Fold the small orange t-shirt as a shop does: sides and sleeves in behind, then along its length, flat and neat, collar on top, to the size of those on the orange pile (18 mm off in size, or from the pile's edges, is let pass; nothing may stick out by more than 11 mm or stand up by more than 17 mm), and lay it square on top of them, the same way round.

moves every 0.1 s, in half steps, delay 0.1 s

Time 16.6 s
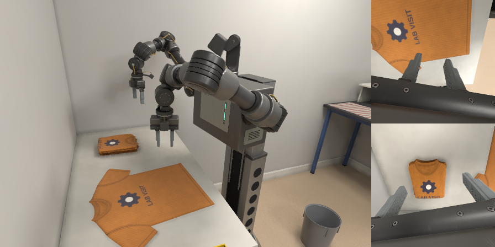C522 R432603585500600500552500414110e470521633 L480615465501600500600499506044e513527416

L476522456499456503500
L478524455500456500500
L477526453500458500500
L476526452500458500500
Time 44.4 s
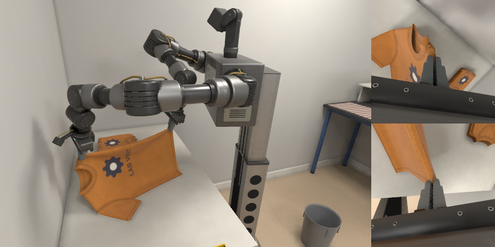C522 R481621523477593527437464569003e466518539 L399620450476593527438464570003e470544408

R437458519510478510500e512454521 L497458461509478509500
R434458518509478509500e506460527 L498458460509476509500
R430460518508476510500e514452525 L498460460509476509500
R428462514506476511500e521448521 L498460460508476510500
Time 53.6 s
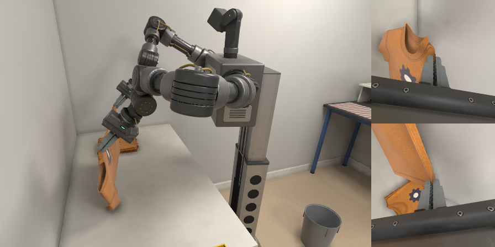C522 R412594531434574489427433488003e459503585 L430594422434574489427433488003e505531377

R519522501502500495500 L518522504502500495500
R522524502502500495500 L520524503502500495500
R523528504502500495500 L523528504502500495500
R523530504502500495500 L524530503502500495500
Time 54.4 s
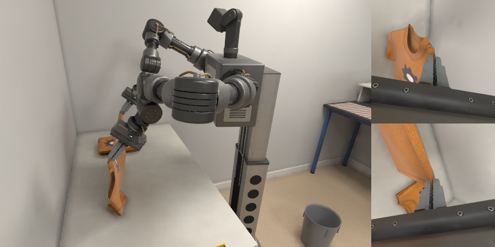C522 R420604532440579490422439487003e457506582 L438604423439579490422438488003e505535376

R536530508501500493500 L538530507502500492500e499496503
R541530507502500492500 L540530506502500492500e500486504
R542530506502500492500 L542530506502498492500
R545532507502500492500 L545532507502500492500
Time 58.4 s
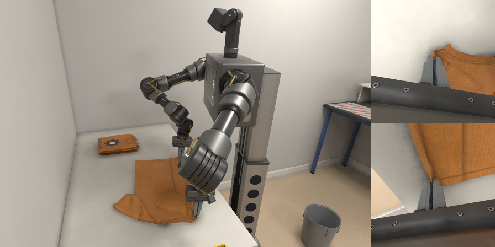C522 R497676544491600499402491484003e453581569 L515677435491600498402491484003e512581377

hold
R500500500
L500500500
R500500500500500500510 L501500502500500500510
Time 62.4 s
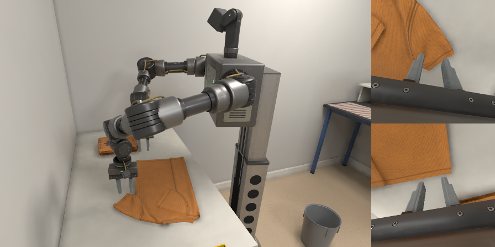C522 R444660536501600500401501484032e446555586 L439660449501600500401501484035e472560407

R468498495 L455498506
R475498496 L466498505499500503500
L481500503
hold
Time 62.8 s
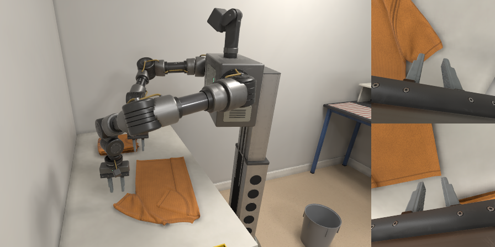C522 R438660535500600500401500483032e446555584 L431660450501600500401501484035e468561412

hold
hold
R503508501 L504508498500500500497
R504518503 L505516497e502504499
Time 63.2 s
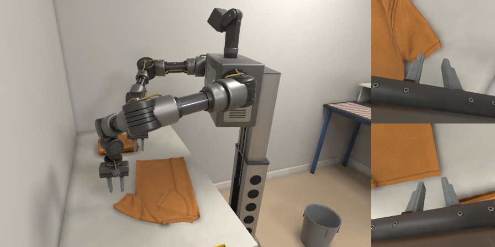C522 R438660535500600500401500483032e446555584 L431660450500600500401500484035e468561413

R505526504 L507524496e499508503
R505528504 L505528497
R506532503 L505532497
R506536503 L505536497
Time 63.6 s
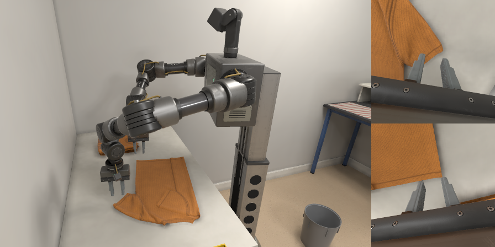C522 R439665536500600500401500483032e446558584 L432665449500600500401500484032e468562413

R504538503 L505536497
R504538503 L505536497503500501500
R504534503 L504534498
R503532501 L504530498
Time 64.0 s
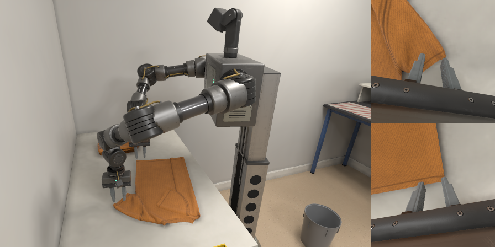C522 R440672536500600500401500483032e447564584 L432672449500600501401500484032e469567414

R500528500 L501526502
R500522500 L501520502
R500512500 L500514500
hold
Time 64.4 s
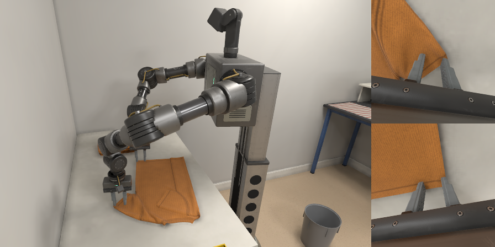C522 R440677536501600500401501483032e448568583 L433677449500600501401500484032e469571415

R500500500
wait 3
R500502500 L500502500
R500506500 L500504500
L501506502
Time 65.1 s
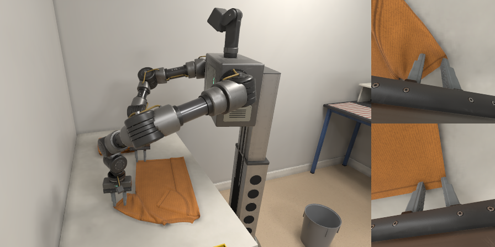C522 R440678536500600500401500483032e448569583 L433677448500600501401500484032e469572415

R500506500 L501506502
R500506500 L500506500
R502506499 L502506499
R502506499 L502506499
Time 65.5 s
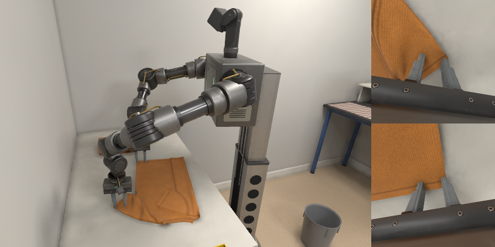C522 R440679536500600500401500484032e448570582 L433679449500600501401500484032e469573415

L500508500
hold
R503504501500500500496 L500506500499500498497
R503506501
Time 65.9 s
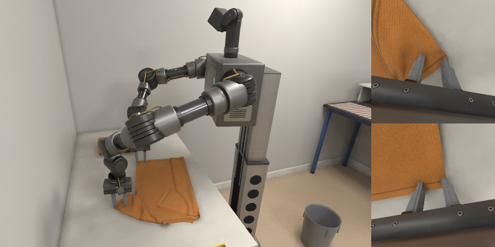C522 R440679536500600500401500484032e448570582 L433679449500600501401500484032e469573415

R505506502500500500492 L500506500500500500493
R505506502
R505506502500500500496 L502506499500500500495
R505506502
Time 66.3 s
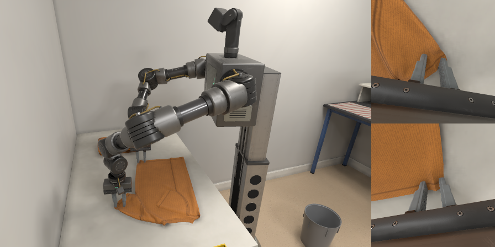C522 R441679536500600500401500483024e448570582 L433679449500600500401500484025e469573415

R505506502500500500496 L502506499499500498496
R508506502
R508506502500500500496 L502506499500500500496
R508506502
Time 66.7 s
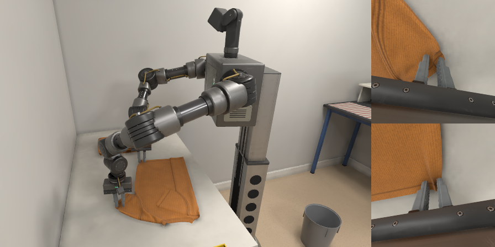C522 R442679536499600500401499484016e448570583 L433679449500600500401500484016e469573416

R505506502499500498497 L500506500500500500497
R505506502
R505506502500500500495 L500506500499500498495
R508506502502500499495 L500506500501500497495
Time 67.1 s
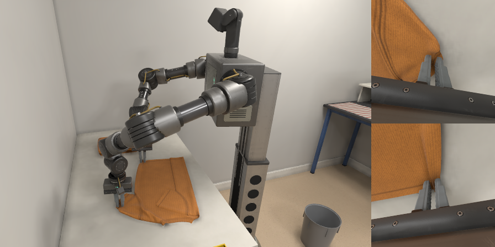C522 R443679537500600500401499484009e448570583 L433679449499600500401499484010e469573416

hold
L501506497500500500500
hold
hold
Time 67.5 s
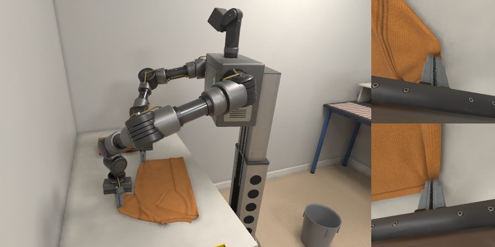C522 R443679537499600500401500484002e448570583 L433679449500600500401500484002e469573416

hold
hold
R503502501498500501500 L502498499
R503500501 L502488499498500501500
R503496501499500503500 L502480499
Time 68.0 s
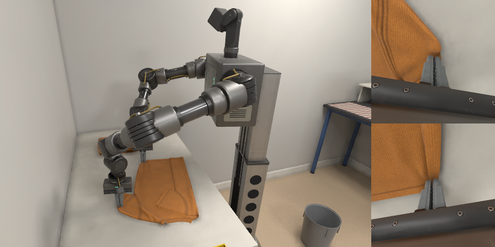C522 R443679537499600500401499484002e448570583 L433679449500600500401500484002e469573415

R503494501500500504500 L504474500499500503500
R503490501498500505500 L507472501499500503500
R503490501498500505500 L510470501499500503500
R503488501498500505500 L513470502499500503500
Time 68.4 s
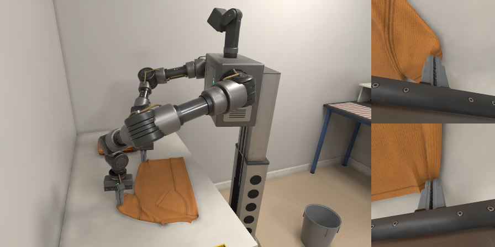C522 R444678537497600499401497483002e448569584 L434674449498600499401498484002e470570413

R505488502499500507500 L517468502500500504500
R505488502499500507500 L522466502
R507488501498500508500 L526466502499500503500
R510488501498500508500 L531466503499500503500
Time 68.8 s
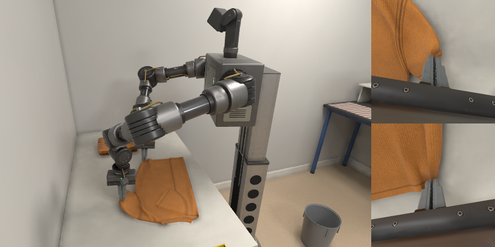C522 R445676537492600499402492484002e448567585 L437668449496600499401496484002e471566409

R510488501498500508500 L536468503500500504500
R511490503499500507500 L541468505500500504500
R513490502500500509500 L546472504500500504500
R514490501499500510500 L549472505497500504500e507478484
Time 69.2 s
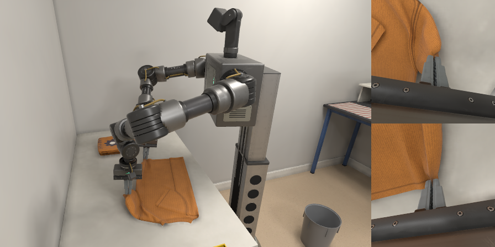C522 R446673537487599497402487484002e447566587 L444662450493600499402493484002e474563404

R514492501499500510500 L553476505497498504500
R515492503499500510500 L558478507499500503500
R516494505499500510500 L563484506500500504500
R517494502499500510500 L566488507500500504500
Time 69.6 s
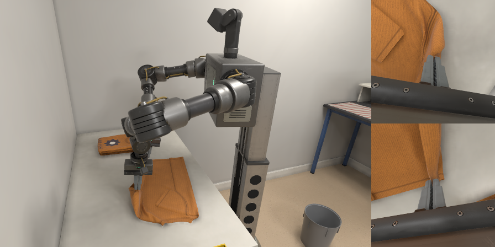C522 R449672538480598497403480484002e447566586 L454657451490599498402490484002e476559400

R519496501499500510500 L567492506500500504500
R519498501498500508500 L567496506499500503500
R518500504498500508500 L566500507497500504500
R516502505499500510500 L564506508497500504500
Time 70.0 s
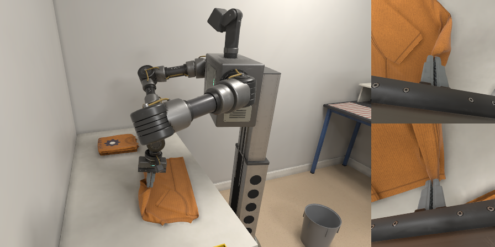C522 R453671538474596495405474484002e447566585 L467655452487599498402487484002e478560398

R518504504499500510500 L563510506500500504500e493514516
R518504504500500509500 L560514506500500504500
R517504502500502509500e506522490 L557516505500500504500e480518529
R514506501499500510500e506530494 L554522507499500503500e476518539
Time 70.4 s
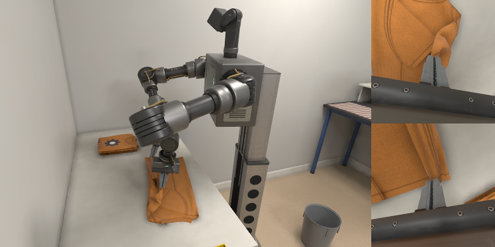C522 R456671539468595494407468485002e448568583 L479656453483599497403483484002e476563401

R513508502499500510500e508532498 L549524505499500503500e476524543
R511508503499500510500 L544526505497500504500
R510508501498500508500 L539528504497500504500
R509508500498500508500 L534528504500500504500
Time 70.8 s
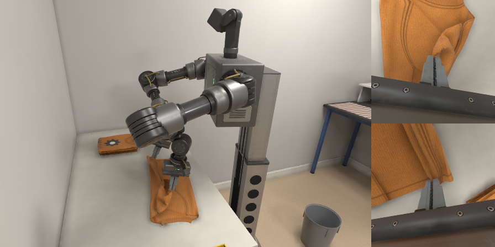C522 R459672539462592494409462485002e449574582 L489661454481598497403481484002e472568409

R509508500499500507500 L530530501500500504500e490536535
R507508501499500507500 L526530502e493530533
R505508502499500507500 L519530501499500503500e498530529
R504508503499500507500 L517528502499500503500e503536519
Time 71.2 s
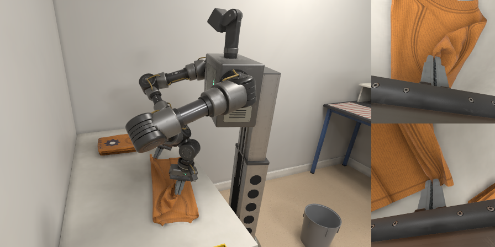C522 R460674539458590493411457485002e450577579 L495667454478598496404478484002e470576416

R503508501499500507500 L512526500499500503500e509534511
R503508501498500505500 L509524500499500503500e510530506
R503508501498500505500 L506524499499500503500e512526500
R503508501500500504500 L504522500499500503500e513524495
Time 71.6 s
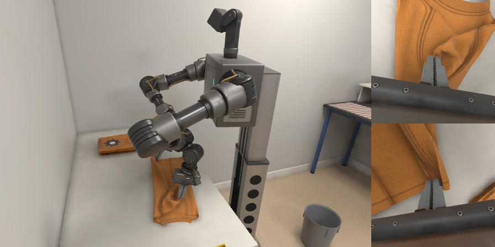C522 R461676539454588492413453486002e451580577 L497672455476597496404476484002e471582418

R500506500500500504500 L503520501499500503500e513520491
hold
hold
hold
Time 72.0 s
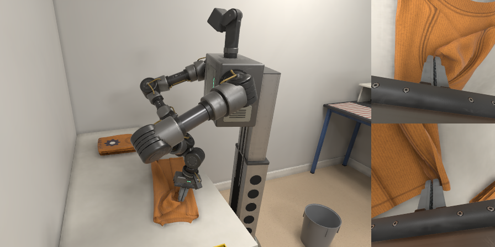C522 R461677539451587492414451486002e452582575 L498676455475597495405474484002e473586417

L500500500
hold
hold
R503496501 L506496499502500495500
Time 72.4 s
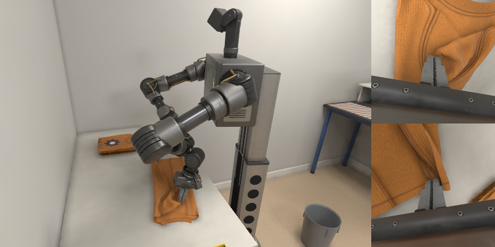C522 R461677539451587492414451486002e452582575 L498676455475597495405474484002e473586417

R504492500499500503500 L512492500503500489500
R507490501 L514490501503500485500
R507492501 L515494503504502482500
R508496502 L513496502504500482500
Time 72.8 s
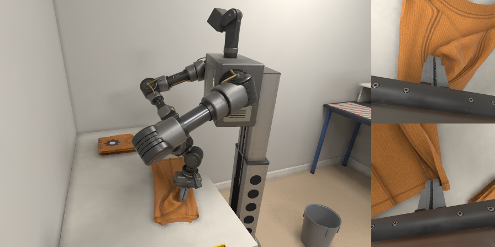C522 R462676539450586491415450486002e452582574 L500675455480598497403480484002e475584412

R508496502502502499507e499492478 L511498503502500483508
R510498501503500496500e498488483 L511498503503500485500
R510498501501500493516e496486500 L513500502503500485516
R513498502500500488500 L513500502503500485500
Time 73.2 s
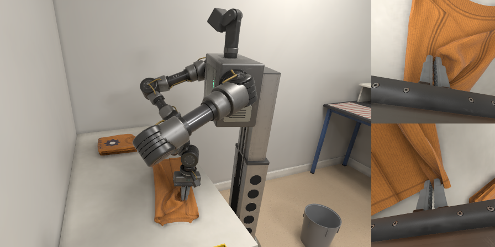C522 R463675540451587492414451486009e452580571 L502674455492600499402492484010e477582406

R515498503501500486507 L514500504503500485508
R516498505503500485500 L515498503503500485500
R516498505503500485505 L518496504503500485504
R519494501504500482500 L518494504503500485500
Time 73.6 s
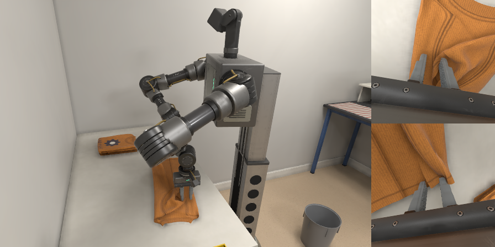C522 R466675540459591493410458485025e451578574 L505674456502600500401502484026e479580403

R520492503503500480500 L518492504503500485500
R520488503503500480500 L517488502503500485500
R520482503503500480500 L515482503503500485500
R518472504503500480500 L510474501501500486500
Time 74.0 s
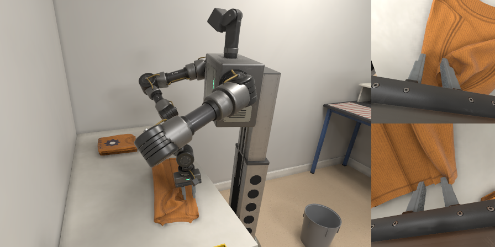C522 R470673541470595495406470485030e450575579 L508673456513599503402513484030e480579402

R517464502505500479500 L507468501501500486500
R514462501504500477500 L500464500501500486500
R510460501504500475500 L493460499502500487500
R508462502503500473500 L487462498
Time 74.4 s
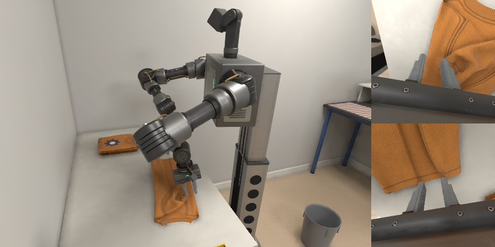C522 R473667541484599498403484484030e448569582 L510667456522597504404523484030e479574401

R505466502503500476500 L485466497
R504478500503500485500 L487478498
R502490499
hold
